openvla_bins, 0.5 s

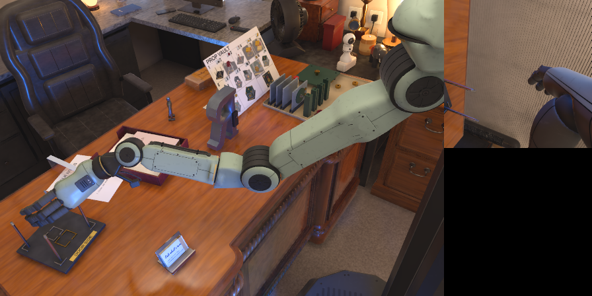R -462 130 1008, -79 12 61, -42 62 -66, 115, tips 19 -44 126, 27 155 126, 5 156 127, -16 156 122. Base. Camera 983, -8 -76 -65

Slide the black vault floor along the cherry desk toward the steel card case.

126 129 128 128 125 128 255 128 128 128 128 128 128 128 128 128 128 128 128 128 128 128
